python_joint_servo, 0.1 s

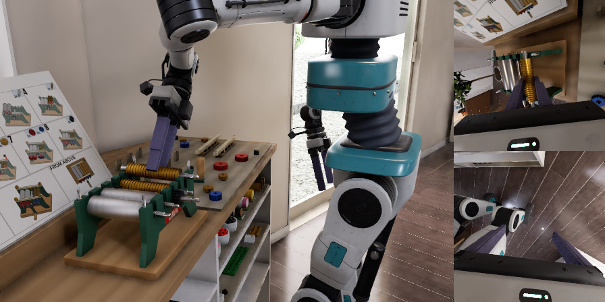R joints 54 57 -123 103 -111 40 -129, 165 -278 615, -30 14 -94, 4 -99 -16, 128. L joints 84 64 -109 118 61 -104 70, 347 440 877, -9 60 -80, 17 -78 -60, 28. Torso joints 389. Base. Camera -188 1108 1175, 46 -84 -30, -88 -47 -2
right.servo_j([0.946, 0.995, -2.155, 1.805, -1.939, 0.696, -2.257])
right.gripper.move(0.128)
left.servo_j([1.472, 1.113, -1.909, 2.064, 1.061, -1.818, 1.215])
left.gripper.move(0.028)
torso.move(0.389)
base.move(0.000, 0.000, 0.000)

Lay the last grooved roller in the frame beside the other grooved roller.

right.servo_j([0.945, 0.995, -2.156, 1.804, -1.940, 0.695, -2.257])
left.servo_j([1.445, 1.086, -1.912, 2.016, 1.069, -1.800, 1.195])
left.gripper.move(0.000)
